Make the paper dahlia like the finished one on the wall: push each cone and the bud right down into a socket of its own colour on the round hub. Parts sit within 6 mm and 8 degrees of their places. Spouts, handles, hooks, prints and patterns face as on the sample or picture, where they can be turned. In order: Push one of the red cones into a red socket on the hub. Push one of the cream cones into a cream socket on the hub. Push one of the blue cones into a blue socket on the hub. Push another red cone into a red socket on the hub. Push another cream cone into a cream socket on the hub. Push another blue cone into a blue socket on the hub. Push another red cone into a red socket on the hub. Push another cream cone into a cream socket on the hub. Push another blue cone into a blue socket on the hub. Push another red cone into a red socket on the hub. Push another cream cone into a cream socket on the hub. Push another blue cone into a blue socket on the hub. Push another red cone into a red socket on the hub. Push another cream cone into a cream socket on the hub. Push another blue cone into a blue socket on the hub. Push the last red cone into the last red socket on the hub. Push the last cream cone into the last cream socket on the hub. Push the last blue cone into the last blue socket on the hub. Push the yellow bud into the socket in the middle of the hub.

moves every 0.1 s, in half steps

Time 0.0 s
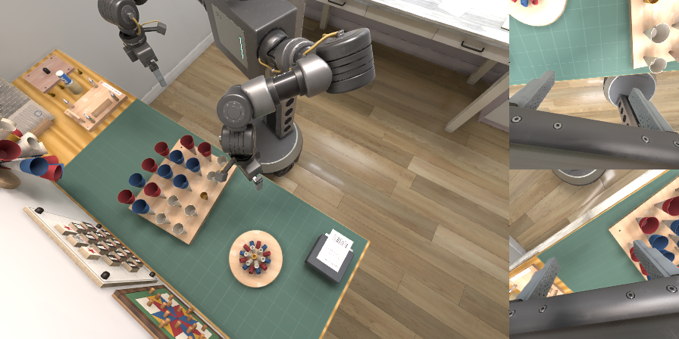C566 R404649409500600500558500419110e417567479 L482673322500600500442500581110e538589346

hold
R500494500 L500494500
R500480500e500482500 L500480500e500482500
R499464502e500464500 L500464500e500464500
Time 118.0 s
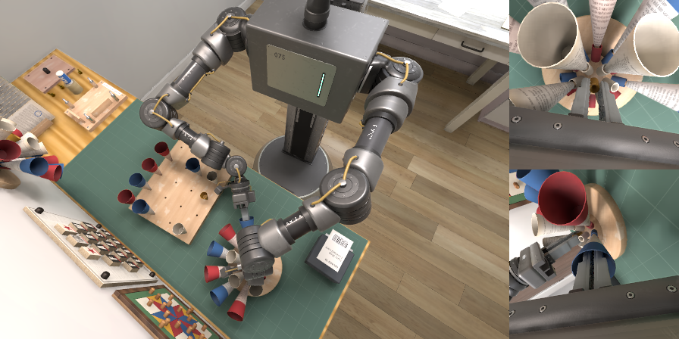C566 R478708287513549414502587550002e408659373 L483713256490599499498500600014e540628288

R498496506500500500497
hold
hold
R502500501
L498500506
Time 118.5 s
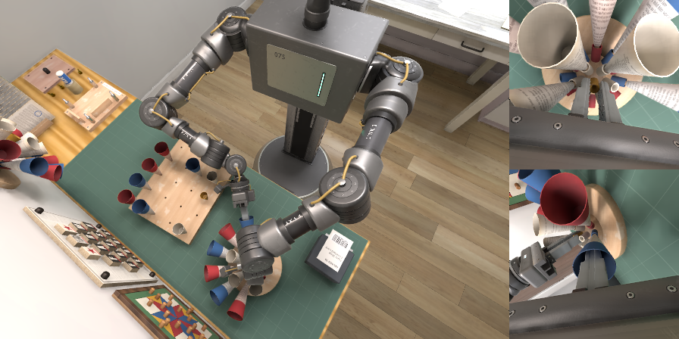C566 R478708287513549414502587550000e407659374 L483713256490599499498500600014e540628289

R500500500
hold
hold
R499494513
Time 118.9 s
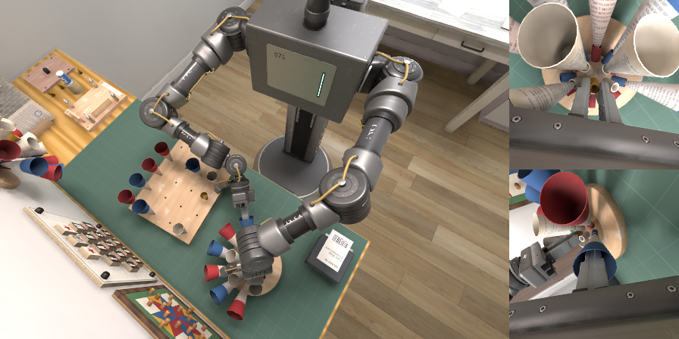C566 R478708287513549414502587550000e408659374 L483713256490599499498500600014e540628289

R495484526
R491474546
R485466559e468474528
R466464557503500499500
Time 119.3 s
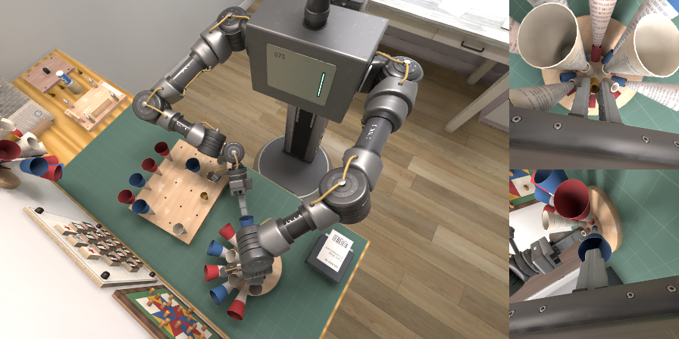C566 R476702298513549414502586550000e403656378 L483713256490599500498500600014e540628289

R444466548505502498500
R422470538514508493500
R407474529520512489500e458408541
R399478521527516488500
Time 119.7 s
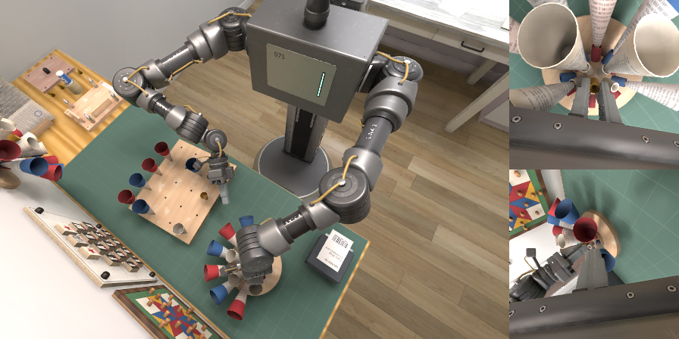C566 R458696305511558419511580559000e393642388 L483713256490599500498500600014e540628289

R397480516532520488500
R392482512533524488500
R392484512533526488500
R395486511533526490500e495440522
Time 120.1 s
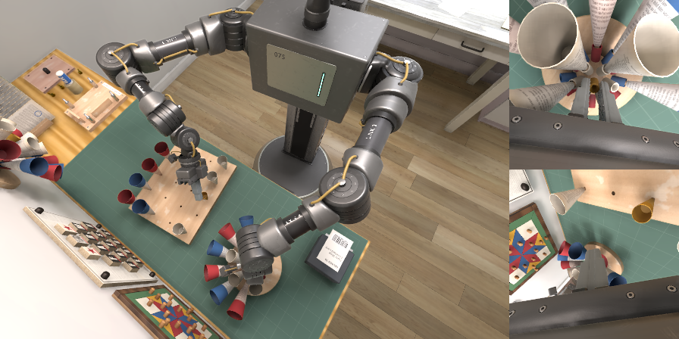C566 R435692308504575434529562573000e389626396 L483713256490599500498500600014e540628289

R396486509532526492500
R394486508532526492500
R393486510531528494500
R395490511530528496500
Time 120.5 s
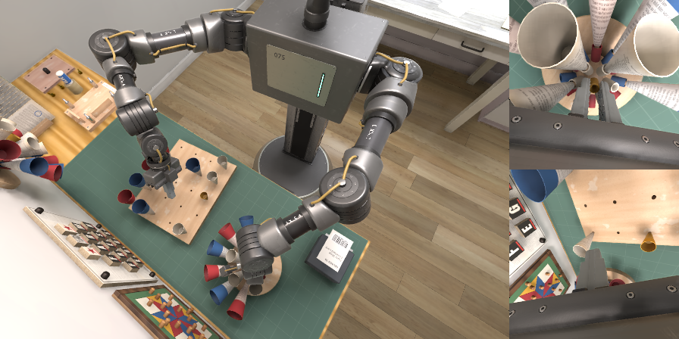C566 R412689310498588453548542577000e389617398 L483713256490599500498500600014e540628289

R394490508531528498500
R395492506530524502500e522472464
R396494507529518504500e528472456
R393496510526512505500
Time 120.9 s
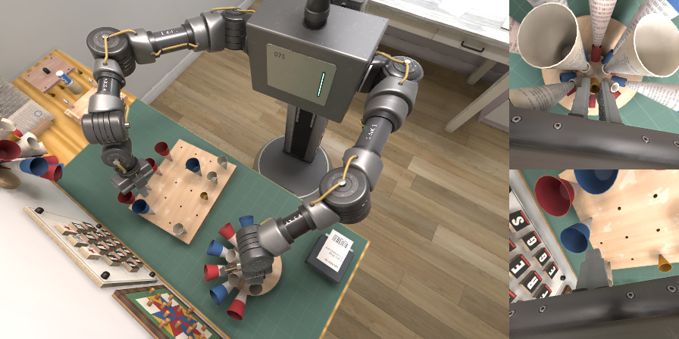C566 R389687312492596475560525576000e393611391 L483713256490599499498500600014e540628289

R396498509523506508500
R406504509517502507500
R421508507509502504500
R448516504
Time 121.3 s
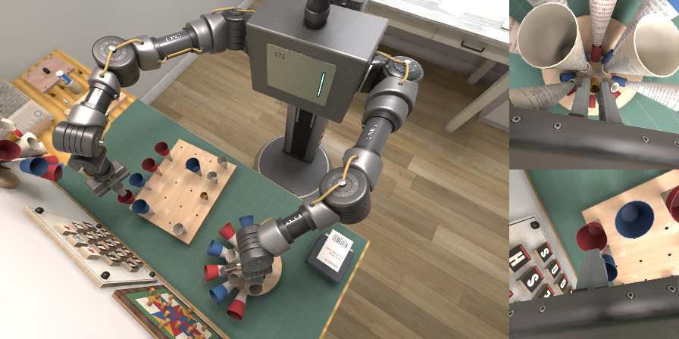C566 R370688314489598485562519576000e399611382 L483713256490599500498500600014e540628289

R472518503501500503500
R490512502
hold
R500502500
hold
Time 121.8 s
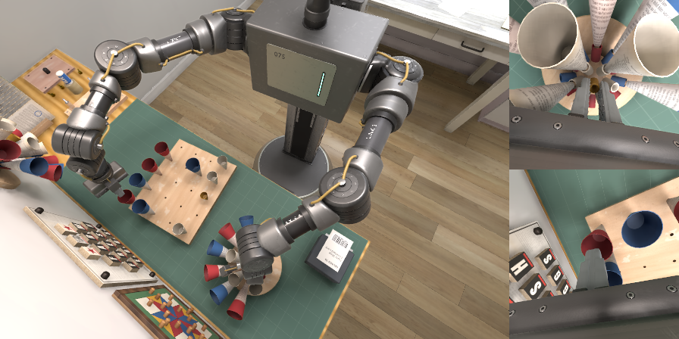C566 R368690314488598485562519577000e399613381 L483713256490599500498500600014e540628289

L499500502
R500504500 L499492502500498500500
R500508500 L500486500500494500500
R500518500 L501484498499486502500
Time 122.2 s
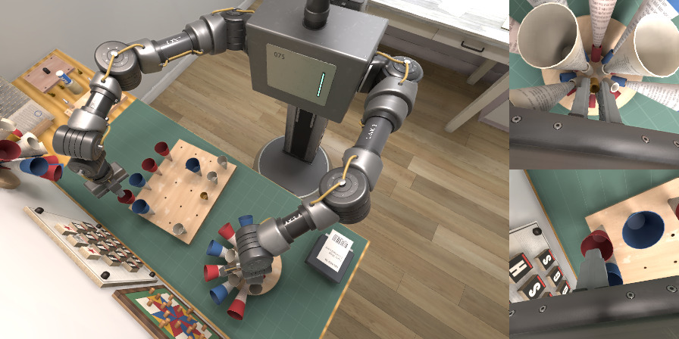C566 R368691314488598486562519577000e399614381 L482712256490600500496500600014e540627289

R499526502501500503500 L503490499499476502500
R501530503 L502494501500470500500
R502530501 L500496500500466500500
R500524500 L500496500500464500500
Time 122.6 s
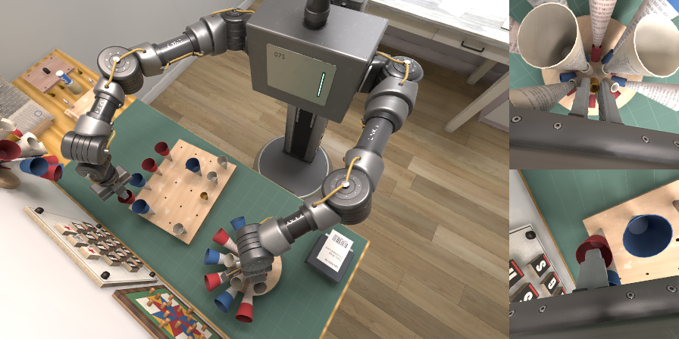C566 R368698314487598486561519577000e398618380 L482711256490599497475500597014e541628288

R499514502500500500521 L501496503500464500500
R501506503 L499494502499466502500
R502502501 L502494501500466500500
L502496501500470500500e497494501
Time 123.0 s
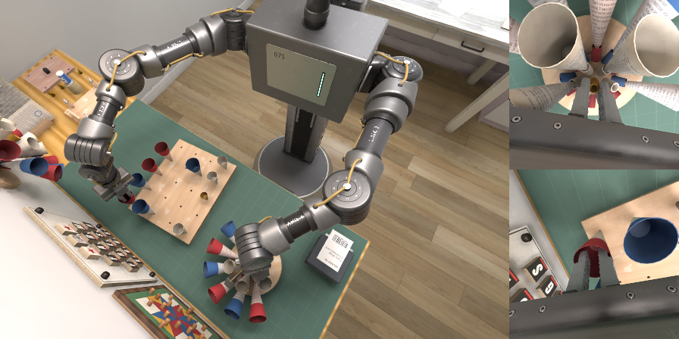C566 R368700314487598486561519577016e398619380 L483711256491599494449500586014e541629288

L499498502500476500500
L500504500500486500500e497496501
R501498498 L500510500500492500500
R500486500498500499500 L500506500
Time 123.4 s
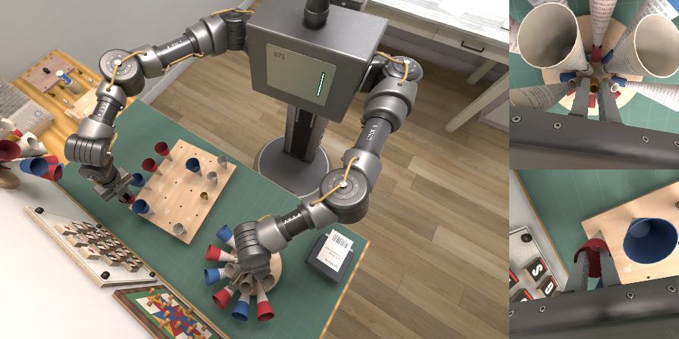C566 R368700314487598487561519577018e399619380 L482713256492600494439500579014e540629289

R502466501
R504438502498498499500 L500500500499500502500
R506416502494496499500
R511400509488490497500e482440551
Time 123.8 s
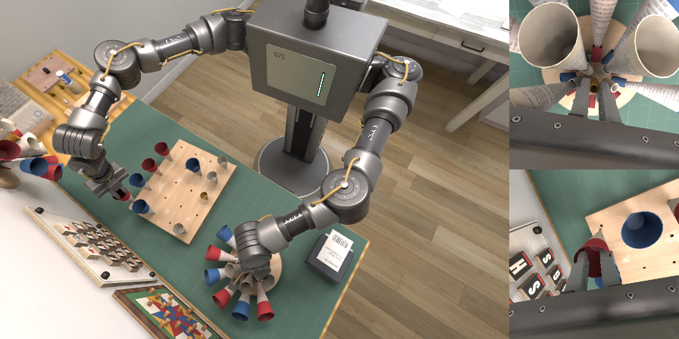C566 R369688315488598484560520577018e398612383 L482713256492599493439500579014e540629288

R517396516481484494500e472438575
R528406521475480491500
R539416521471476492500
R548432521467472495500
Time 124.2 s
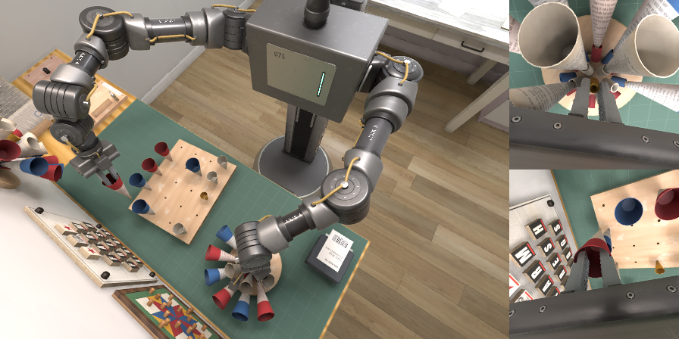C566 R375667319496594466550532581018e390602402 L482713256492599493439500579014e540629288

R558444517467472496500
R568458514467472496500
R575472513467472496500
R580488511466474498500
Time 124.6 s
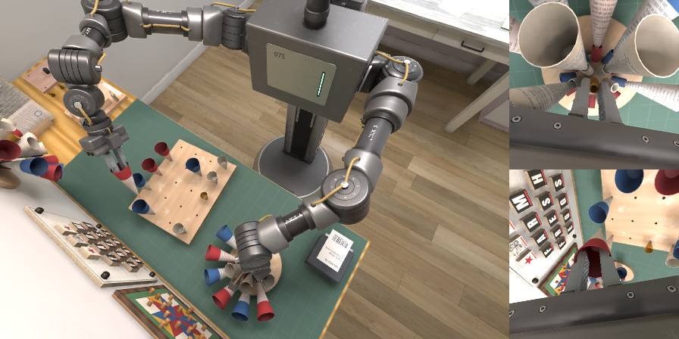C566 R389657322507582443533552579018e384606423 L482713256492599493439500579014e540629288

R584500508463474499500
R588512508462474501500e487546564
R586522507462478501500
R588532503462478503500
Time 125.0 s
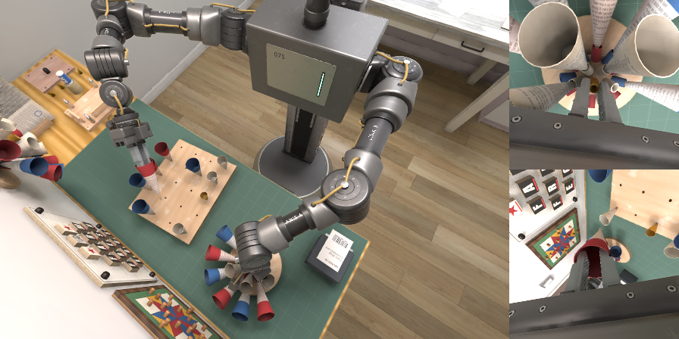C566 R407659324518564425519572567018e381616436 L482713256492599493439500579014e541629288

R587540501461478505500
R589548497463480506500
R590554493466482509500
R594556489471486511500
